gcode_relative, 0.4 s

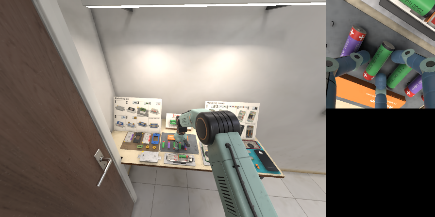R 578 106 16, 0 0 -100, 6 100 0, 37, tips 0 -26 146, 23 13 147, -23 14 147. Base. Camera 59 212 737, 81 2 -58, 3 -100 0

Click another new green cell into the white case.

G91 G1 X-0.8 Y0.0 Z-0.2 A0.0 B0.0 C0.0 S25.1
M100 (thumb) 0.0 2.9 -1.3
M100 (index) -2.6 -2.1 -1.6
M100 (middle) 2.6 -2.6 -0.7
